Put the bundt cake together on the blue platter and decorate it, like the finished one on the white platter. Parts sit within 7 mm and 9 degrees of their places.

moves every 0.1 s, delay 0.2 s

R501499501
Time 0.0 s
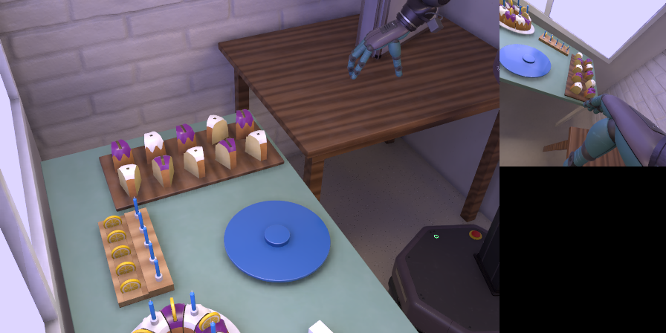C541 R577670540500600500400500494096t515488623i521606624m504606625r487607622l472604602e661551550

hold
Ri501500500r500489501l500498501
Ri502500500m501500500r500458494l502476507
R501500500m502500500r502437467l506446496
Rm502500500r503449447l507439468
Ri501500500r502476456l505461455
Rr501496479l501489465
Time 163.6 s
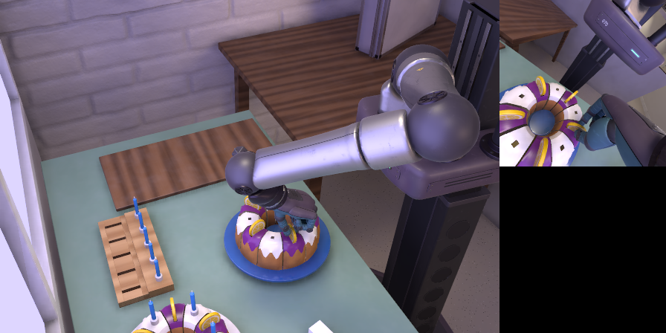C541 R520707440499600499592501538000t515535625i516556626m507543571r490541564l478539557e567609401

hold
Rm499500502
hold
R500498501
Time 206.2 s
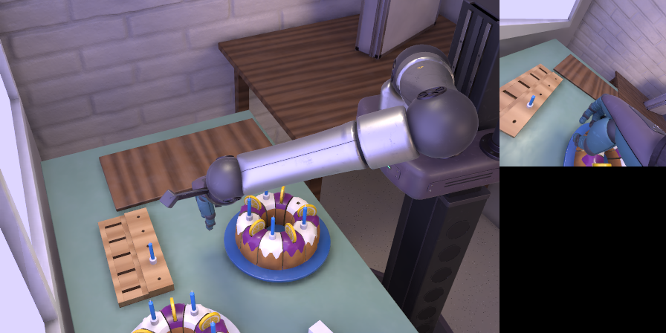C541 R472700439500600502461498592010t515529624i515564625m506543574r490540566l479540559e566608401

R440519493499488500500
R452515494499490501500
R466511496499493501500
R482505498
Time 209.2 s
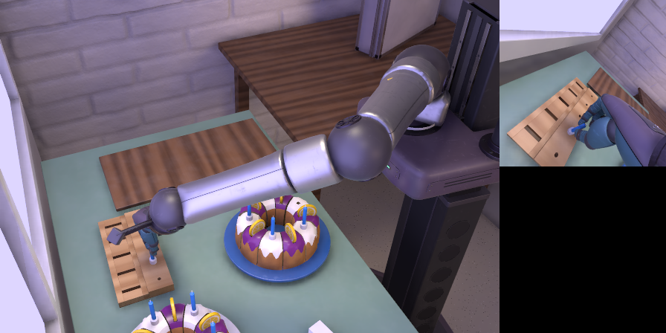C541 R444717435500600500445500584000t515538625i516558626m506543574r490540566l479540559e541625407

Rl500500498
Rm500500498
R501499501
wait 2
R501491501
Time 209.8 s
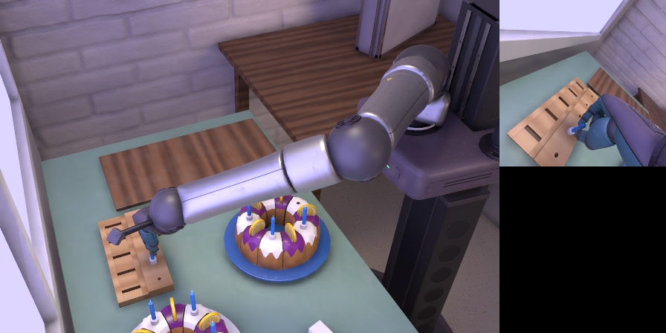C541 R444717435500600500445500584000t515538624i516558625m506544572r490540564l479540557e541625407

R502481502
R507464504500503500500
R515452507500506500500
R529448512500508500500e526465495
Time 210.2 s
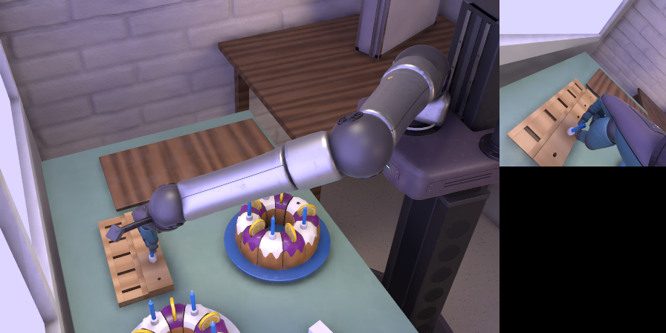C541 R444713435500600500445500584000t515538624i516558625m506544571r490540564l479540557e541623407

R542452517500509500500e535463494
R552459520500508499500e541464494
R557464522500508499500e544466496
R559467523500508499500e546468498
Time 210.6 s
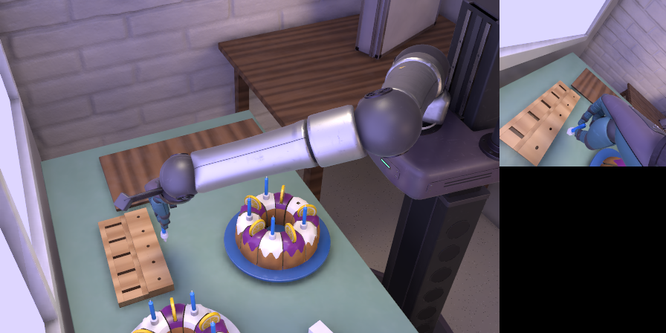C541 R454697438499600500453500588000t515538624i516558625m506544571r490540564l479540557e549611406

R560468523500508500500e546469501
R560469523500509500500e548471503
R560469523500509500500e549473505
R560469524500509499500e550475508
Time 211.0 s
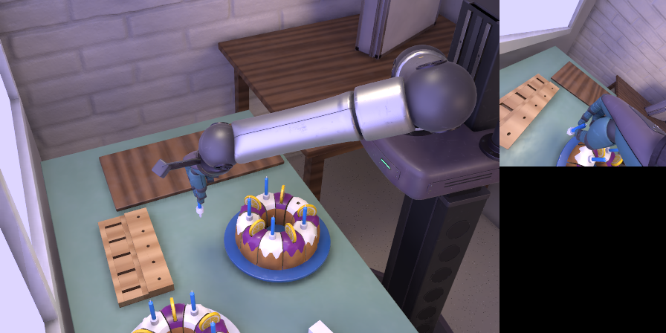C541 R474685446500600500461500592000t515538624i516558625m506544571r490540564l479540557e565600405

R559469524500509499500
R560470524500509499500
R560471523501509499500
R562479524501511500500
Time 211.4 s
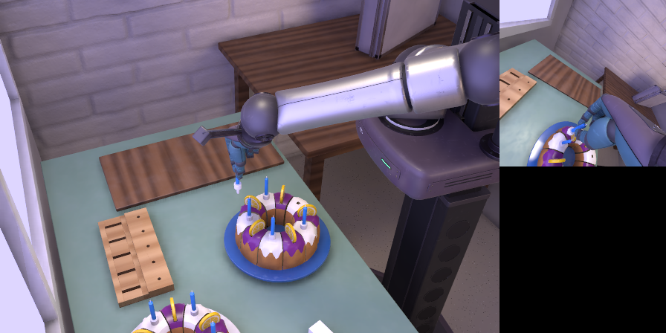C541 R494675453500600499471501596000t515538624i516558625m506544571r490540564l479540557e582590408

R562491524500513500500
R556514521500514500500
R546535518500514499500
R531552512501513499500
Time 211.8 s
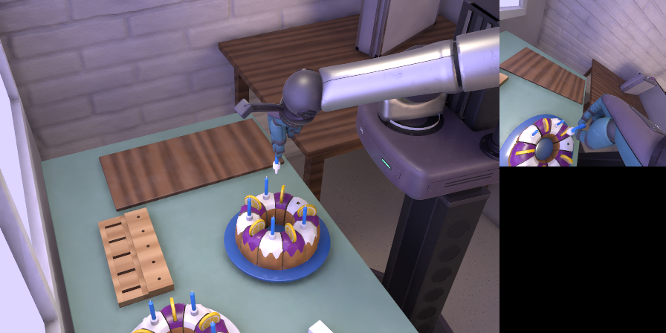C541 R515669461499600499484501599000t515538624i516558625m506544571r490540564l479540557e600585413

R519558508500511499500
R509550505500508500500t501502499r500500499
R504537504500505500500
R501520502500503500500
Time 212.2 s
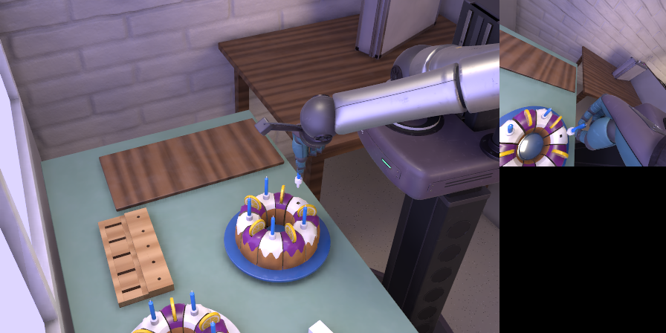C541 R525686465500600500498500600000t515538624i516558625m506544571r490540564l479540557e602591410

R501509501
hold
hold
hold
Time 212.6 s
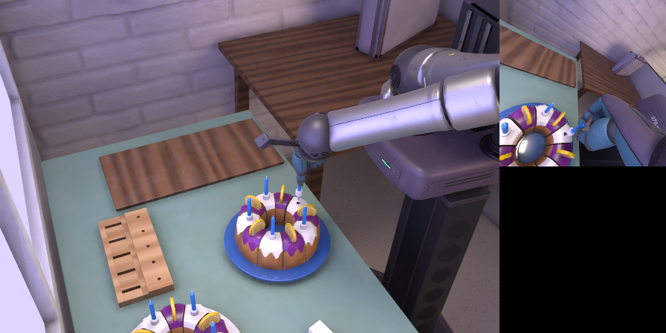C541 R526693465500600500502500600000t515538624i516558625m506544571r490540563l479540557e596595406

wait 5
R500504500503500500500
R500508499505500499500
R500512499505500499500
R500513500
R500514501501500500500
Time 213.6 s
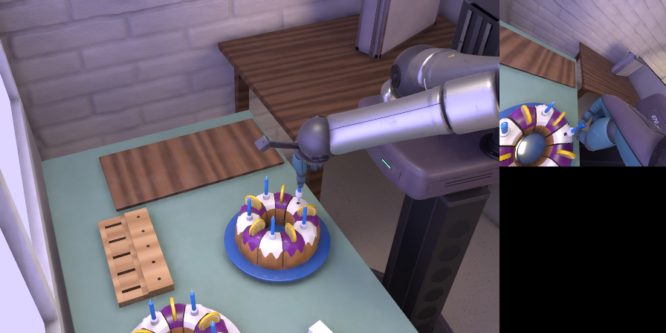C541 R526694465500600503502497600000t515538624i516558625m506544571r490540563l479540557e597598405

R500514502
R501511501
hold
hold
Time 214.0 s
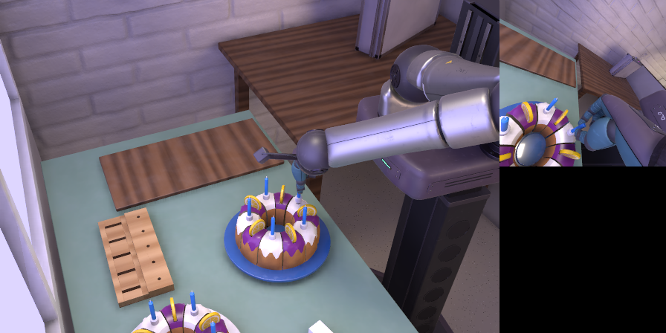C541 R526699465501600506502494600000t515538624i516558625m506544571r490540563l479540557e595602403

hold
hold
hold
R500500501
R499500501
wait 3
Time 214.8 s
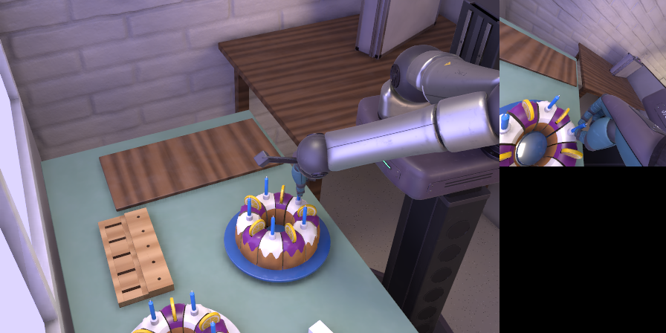C541 R526700465500600505502495600000t515538624i516558625m506544571r490540563l479540557e595603402

Rt500501500i500499500
hold
Rt500499500i500501500
Rt500497500i500503500
Rt500495500i499505500
Rt500493500i499506500m500500501r500500501l500500501
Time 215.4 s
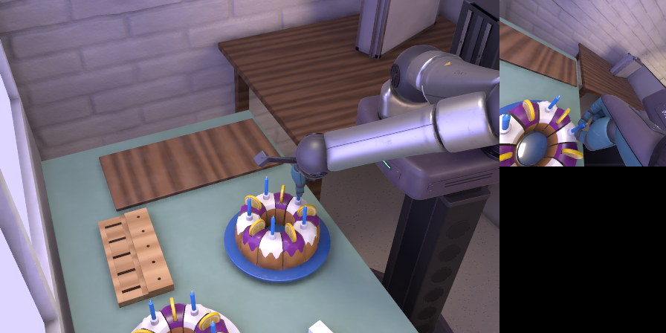C541 R525700465500600505502495600000t515537624i516558625m506544571r490540563l479540557e594603402

Ri499504500m500500502r500500502l500500502
hold
R501498501m500500502r500500502
R501493501
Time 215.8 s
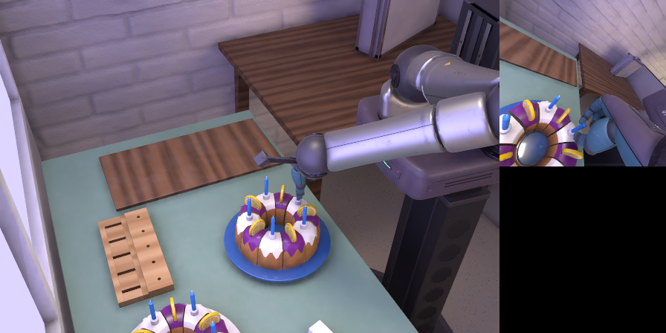C541 R525701465500600505502495600008t515531624i515564625m506544572r490540564l479540558e594603402

R500485501
R500471501
R500459501t500494500i500506500e520481512
R501450502t500482500i500518500
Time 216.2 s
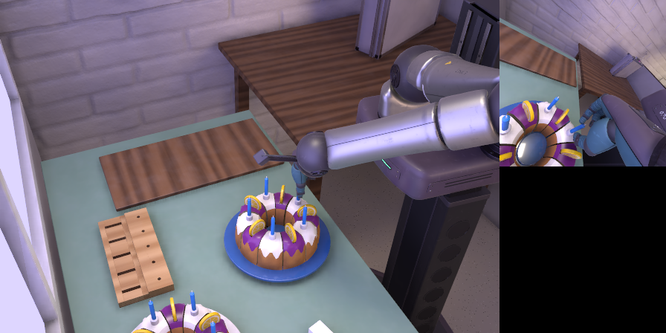C541 R525699465501600505502494600009t515530624i515564625m507544574r490540566l479540559e595602403

R501449502t500471500i499529500
R501458502t500469500i500531499
R501470502t501477500i501521499
R500484501t500485498i501513498
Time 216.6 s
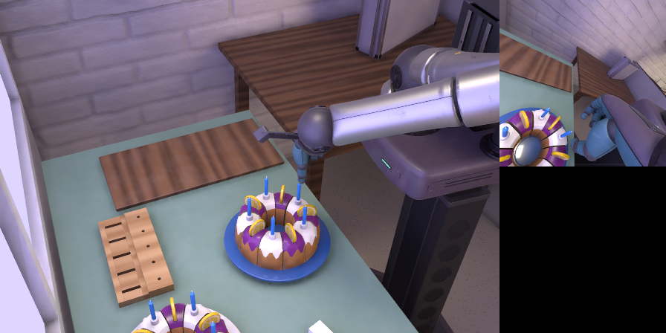C541 R525684465500600505502495600034t515514625i515581626m507544574r490540566l479540559e602594408

R500492501
hold
R500499501
hold
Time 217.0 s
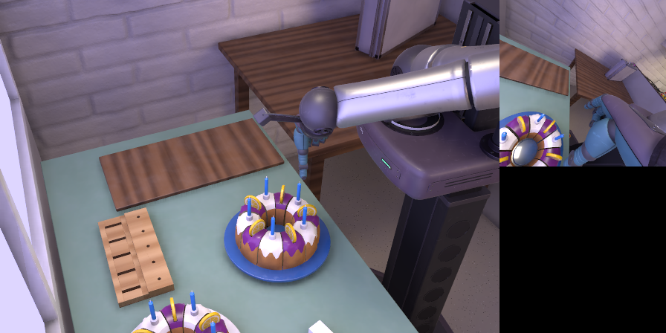C541 R525676465500600505502495600070t515489623i515605624m507544574r490540566l479540559e605591410

hold
hold
hold
hold
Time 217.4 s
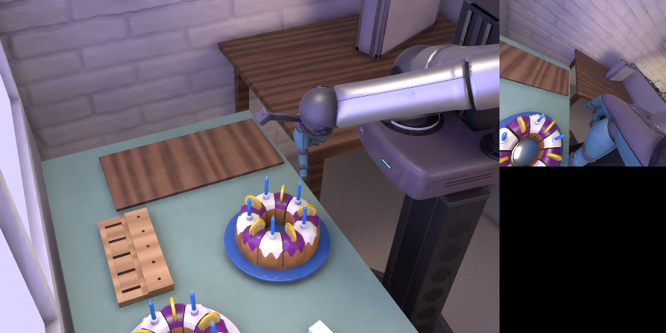C541 R525676465500600505502495600072t515488623i515605624m507544574r490540566l479540559e605591410

hold
hold
hold
hold
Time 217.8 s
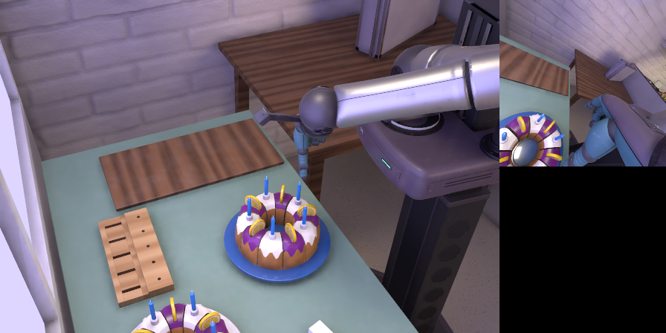C541 R525676465500600505502495600072t515488623i515605624m507544574r490540566l479540559e605591410

done
